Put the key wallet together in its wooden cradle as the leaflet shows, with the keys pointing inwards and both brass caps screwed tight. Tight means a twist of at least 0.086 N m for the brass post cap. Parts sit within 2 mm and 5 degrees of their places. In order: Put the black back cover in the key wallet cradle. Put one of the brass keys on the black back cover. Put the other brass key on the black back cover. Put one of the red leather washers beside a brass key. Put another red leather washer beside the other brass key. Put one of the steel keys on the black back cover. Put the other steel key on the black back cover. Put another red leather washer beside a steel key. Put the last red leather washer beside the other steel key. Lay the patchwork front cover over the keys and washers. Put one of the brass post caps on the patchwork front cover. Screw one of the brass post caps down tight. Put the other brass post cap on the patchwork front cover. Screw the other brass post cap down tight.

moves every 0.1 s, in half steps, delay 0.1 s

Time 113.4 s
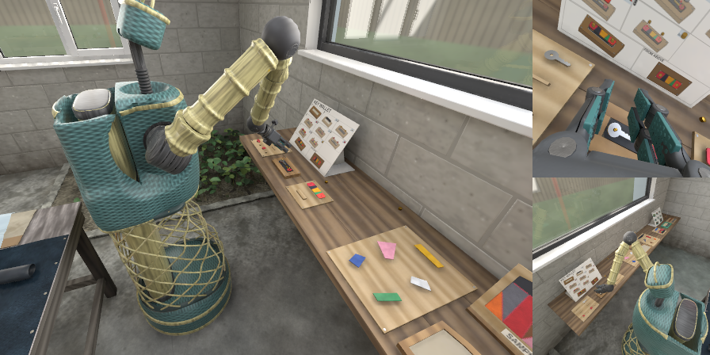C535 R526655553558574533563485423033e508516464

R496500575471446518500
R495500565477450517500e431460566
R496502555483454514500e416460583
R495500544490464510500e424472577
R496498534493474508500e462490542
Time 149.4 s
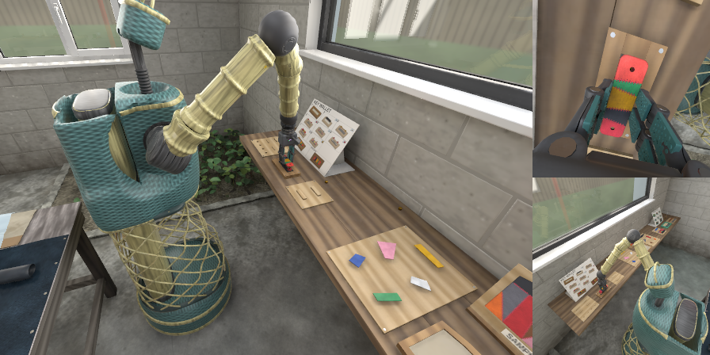C535 R527665531500600500407500464035e509516456

R498514501
R497512499
R500510500
R500508500
R500508500
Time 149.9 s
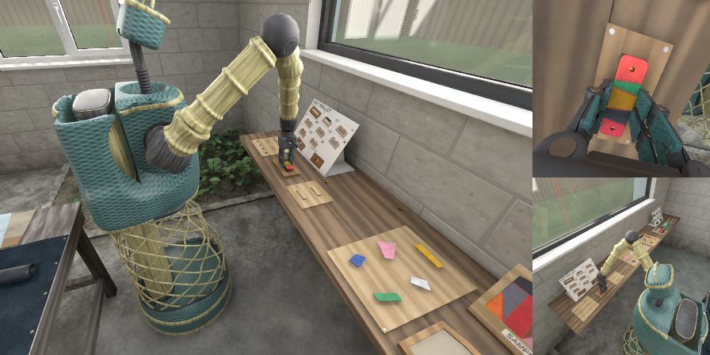C535 R527668532500600500407500464035e510517458

hold
R500502500
hold
R498502501
hold
R500500500
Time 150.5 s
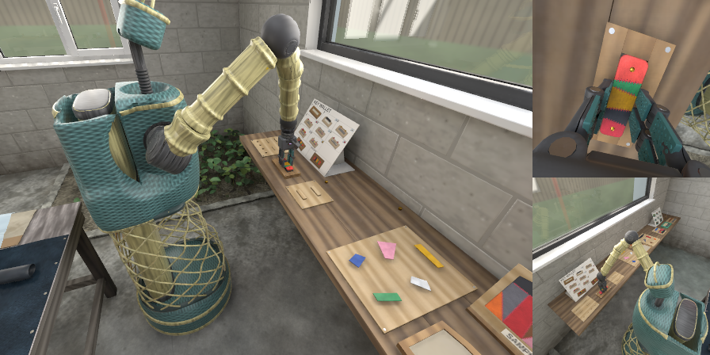C535 R527669532500600500407500464035e511518459

R500500500
R500502500
hold
R500502500
hold
hold
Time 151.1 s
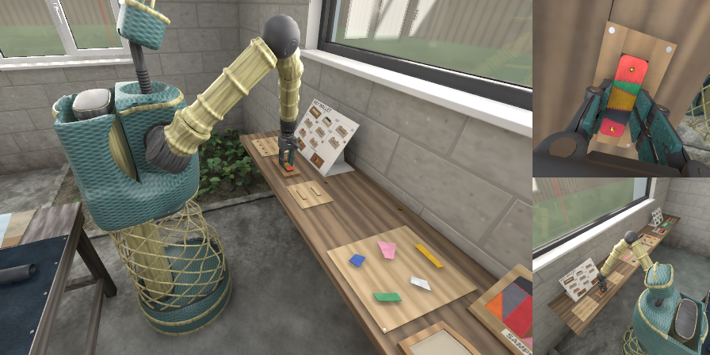C535 R527670531500600500407500464035e511518459

R500502500500500500510
R500502500500500500507
hold
hold
R498498501
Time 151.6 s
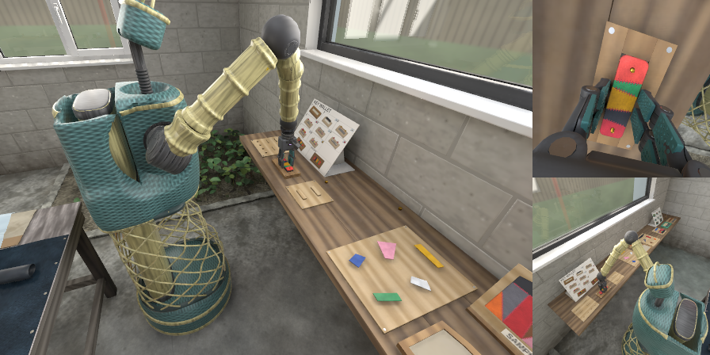C535 R527670531500600500407500464042e511518459

hold
R498500501500500500485
R500500500
hold
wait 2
R498500501500500500490
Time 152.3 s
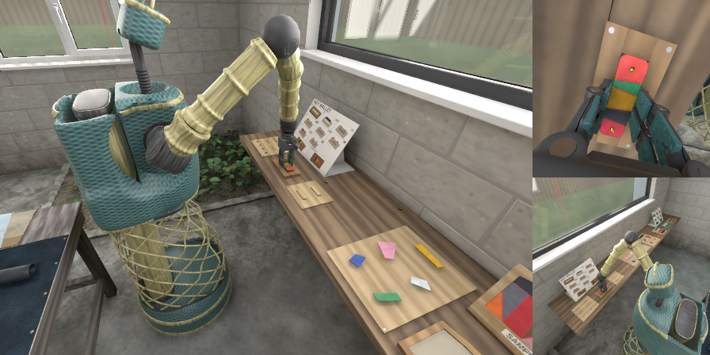C535 R527670531500600500407500464035e511518459

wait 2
R500500500
hold
R500500500500500500510
R500500500500500500509
hold
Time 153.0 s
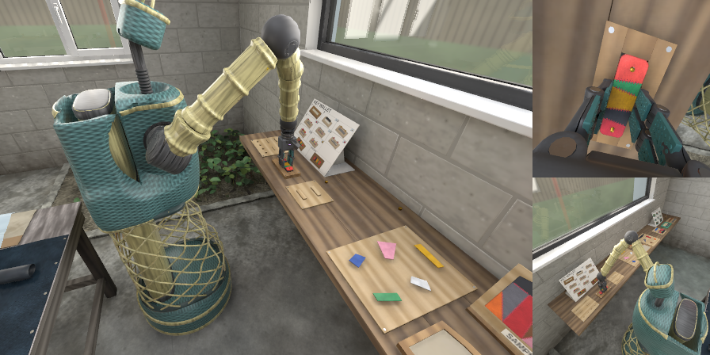C535 R527670531500600500407500464044e511518459

hold
R500496500
R500486500
R498476501
R498464501
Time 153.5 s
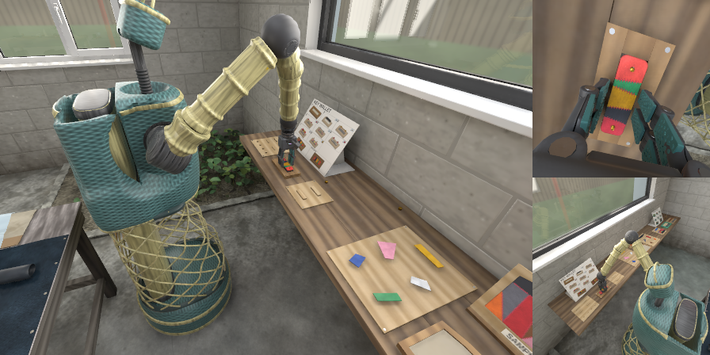C535 R527667531499600500407500464044e510517457

R505458497500496500480
R520464487500486500500
R538472474500472500500
R562480459499454498500
R580488446499440498500
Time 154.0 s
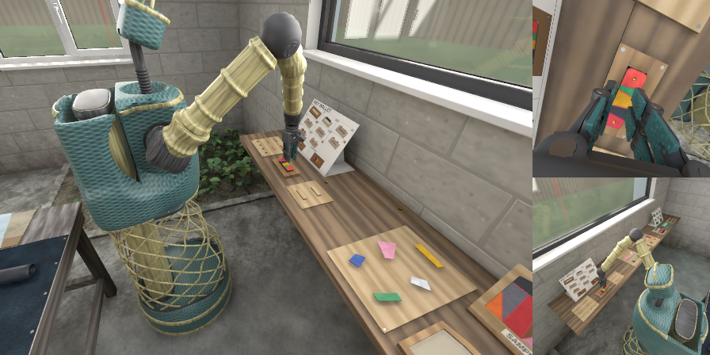C535 R533659527500600500414500449024e511516447

R595496436500428500500
R603500431499422498500
R606500427499418498500
R603498429499418498500
R602500432498420497500
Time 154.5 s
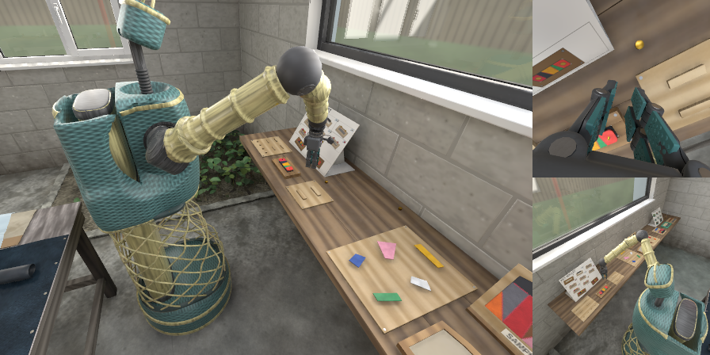C535 R563658507500600501475501403024e523536413

R603500434498422497500
R600500433498422497500
R598498434498422497500e514564442
R598500434498424497500e514564451
R597500437499426498500
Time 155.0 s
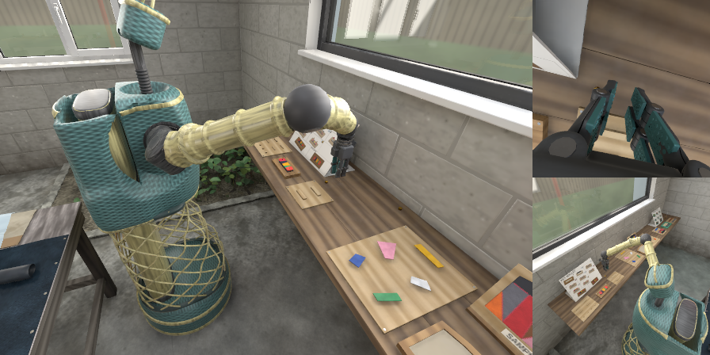C535 R591658488501600501547500412024e527554396

R596498438498426497500
R594498439498426497500
R594498439498424497500
R597500439498424497500
R597502439498426497500
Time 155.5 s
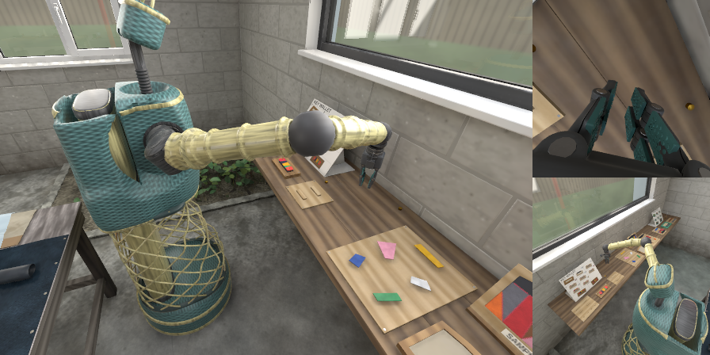C535 R617658470502600502593499463024e531566392

R592506440498428497500
R588510444497430495500
R582518450497436495500
R572524457498444497500
R552526471498458497500
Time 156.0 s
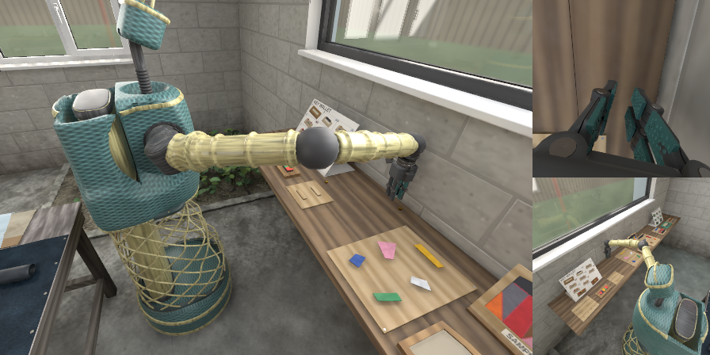C535 R641662454502600502597497524024e536578398

R532522484498474497500
R514514497498488497500
R502508503
hold
hold
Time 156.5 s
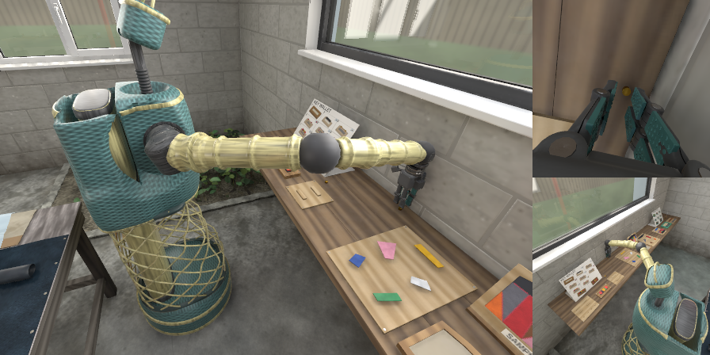C535 R645667451504600502593496536024e538581400

hold
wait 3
R497496504
hold
R498498501
hold
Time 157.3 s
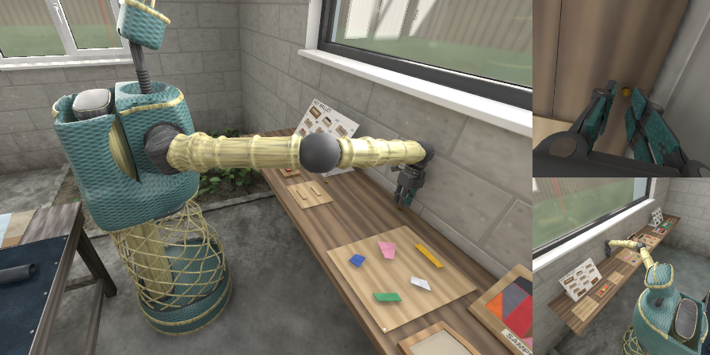C535 R645666452504600502593496536024e538581400

hold
R502502503
R506508506
R508516507
R508524507
R504530507
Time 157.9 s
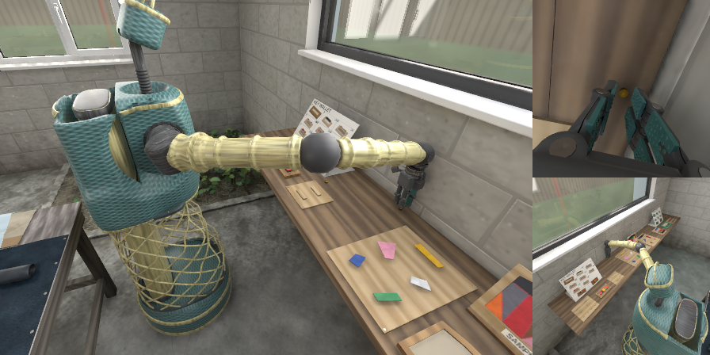C535 R647669452504600501593496536024e539584403

R502528503
R498520501
R498512501
R498504501
R498500501
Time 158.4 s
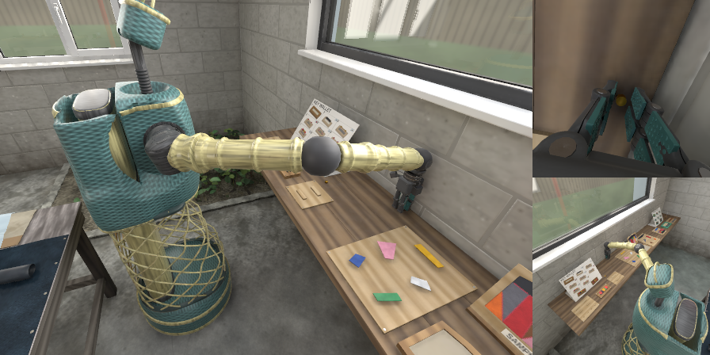C535 R647675453504600501593496536024e540586404

R498498501500500500476
hold
hold
hold
hold
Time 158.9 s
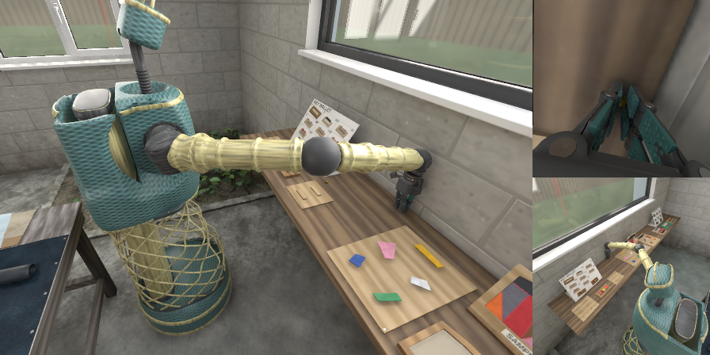C535 R647675453504600502593496536010e540586404

hold
R500488500
R500478500
R498464501
R495456503500498500500
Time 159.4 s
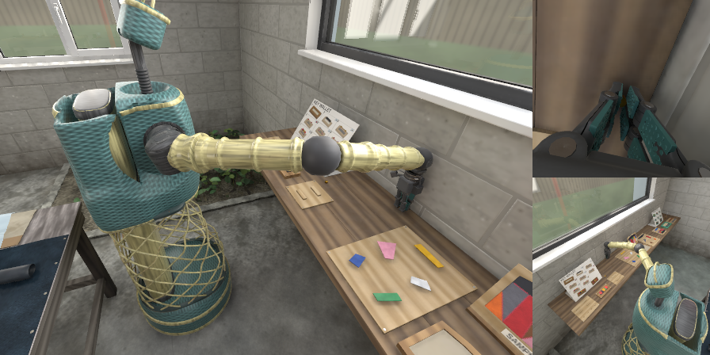C535 R647672453504600502593496536010e539584403

R483452510500492500500
R467452518500484500500
R446460530498472501500
R428472543498460501500
R410486552497452502500
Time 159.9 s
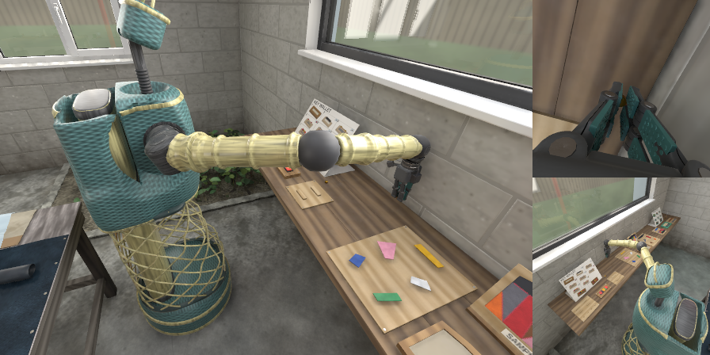C535 R638661458504600502586496551010e535576395

R400494558497446502500
R394498561498444501500
R394500564499444503500
R394502564497442504500
R395500563497442504500
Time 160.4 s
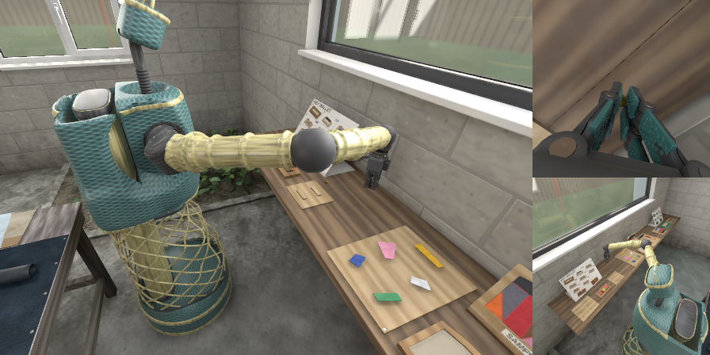C535 R614660472504600501555497584010e531573388

R394500564499442503500
R393500562499442503500
R393500562499444503500
R394500564499444503500
R394500564498442501500
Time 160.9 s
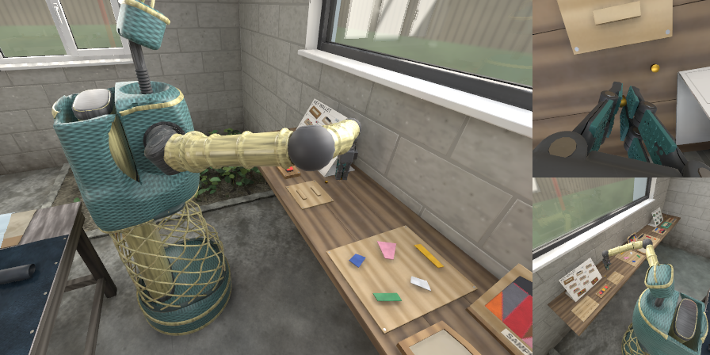C535 R585660489502600501504499600010e529570387

R394500564498442501500
R395502563499444503500
R395502563499444503500
R394502564499442503500
R394500561499444503500
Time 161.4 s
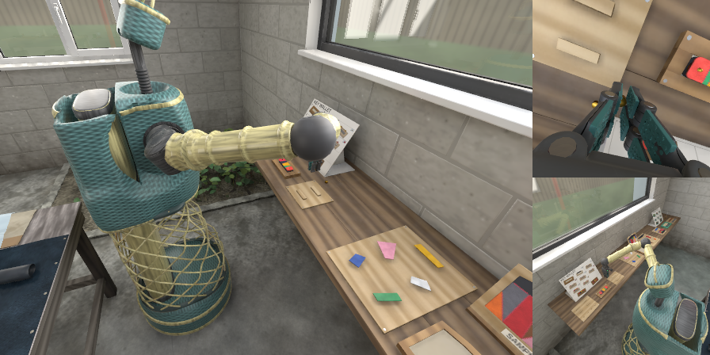C535 R554660508501600500447500585010e532566396

R407502554499450503500
R423506547499458503500
R443510534499470503500
R463512523501480502500
R482508512501490502500
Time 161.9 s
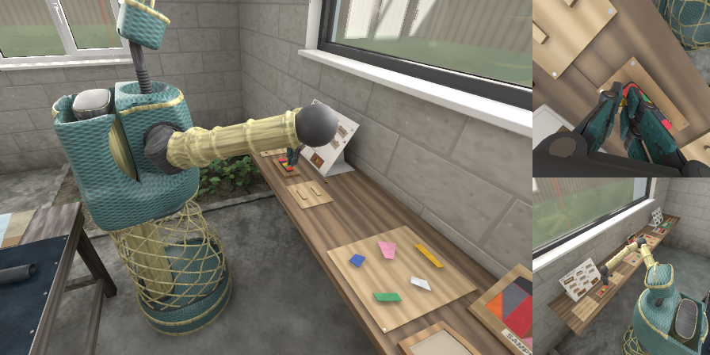C535 R533661520500600500419500558010e535564407

R495506503
hold
hold
hold
hold
hold
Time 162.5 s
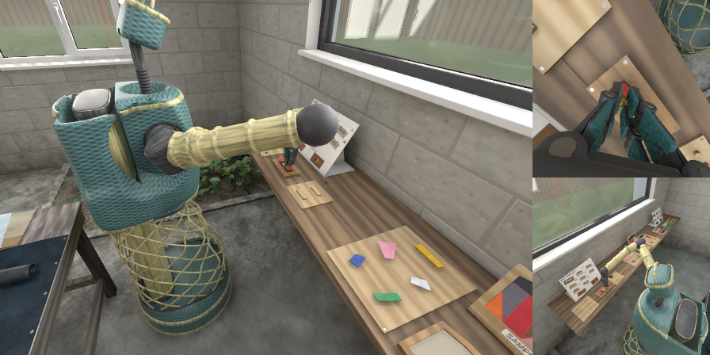C535 R531662520499600500417499556010e535564408

hold
R500502500
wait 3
R498504501
R499510503500498500500
R499512503
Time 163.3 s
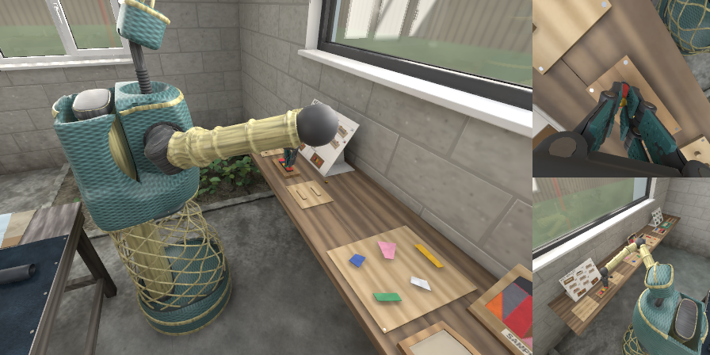C535 R531664521499600500417499556010e536565408

R500512500
R500510500
R498508501
R498508501
R500508500
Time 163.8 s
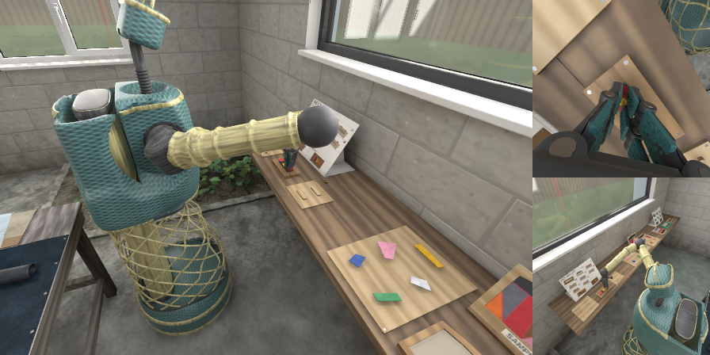C535 R531667521499600500417499555010e536566409

R500506500
hold
hold
R500506500500544500500
R500506500500588500500
R500506500500604500500e498492505
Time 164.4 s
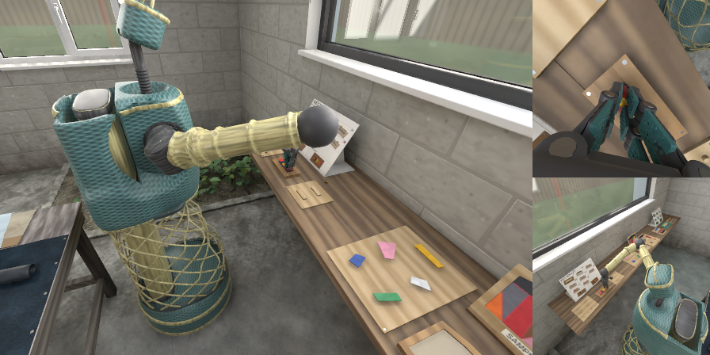C535 R531667521499600500431499573010e536564410

R500506500500604500500
R500506500500604500500
R500506500500604500500
R500506500500606500500
R500504500500606500500
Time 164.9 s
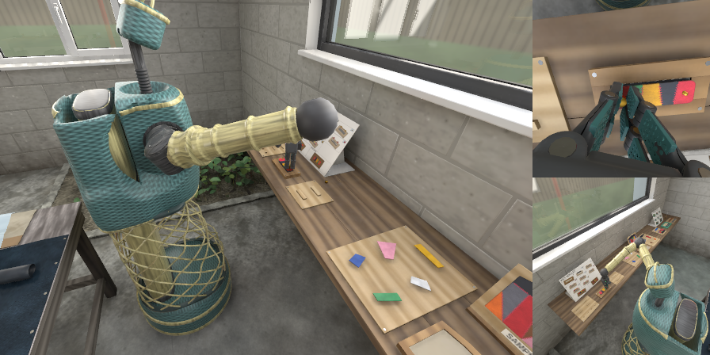C535 R531667521500600500522500598009e535560411

R500504500500604500500
R500504500500604500500
R500504500500606500500
R500504500500606500500e494484510
R500504500500604500500
